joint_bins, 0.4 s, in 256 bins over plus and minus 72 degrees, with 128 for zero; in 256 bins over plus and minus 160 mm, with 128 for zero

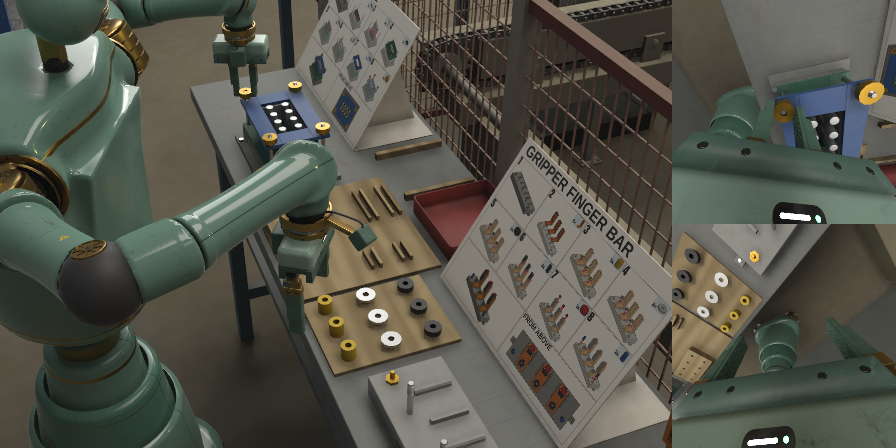R joints 120 49 -104 104 -110 110 -152, 471 -246 220, 0 -1 -100, -17 -98 1, 110. L joints 121 118 -106 128 129 -125 144, 244 503 126, 1 0 -100, 100 -1 1, 27. Torso joints 327. Base. Camera 607 -1144 1041, -8 79 -61, 100 9 -2

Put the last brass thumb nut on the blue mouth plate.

129 128 128 128 128 129 128 255 130 128 127 128 128 127 129 0 126 128 128 128
